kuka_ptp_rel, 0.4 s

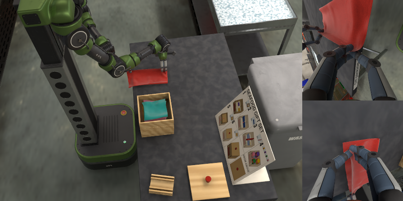R joints -35 19 68 18 -76 122, 492 59 30, 0 -33 -94, 0 -94 33, 0, tips 0 -7 146, 12 1 147, -12 2 147. L joints -61 -35 115 -5 -77 58, 264 84 27, 71 -5 -70, -70 4 -72, 0, tips 0 1 145, 12 -6 148, -12 -3 146. Torso joints 717. Base. Camera 404 -1271 1566, -1 58 -81, 99 -8 -7

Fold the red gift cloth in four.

R: PTP_REL {A1 -0.27, A2 0.38, A3 -0.79, A4 -0.55, A5 0.34, A6 0.18}
L: PTP_REL {A1 0.39, A2 0.04, A3 -0.32, A4 0.02, A5 0.31, A6 -0.37}
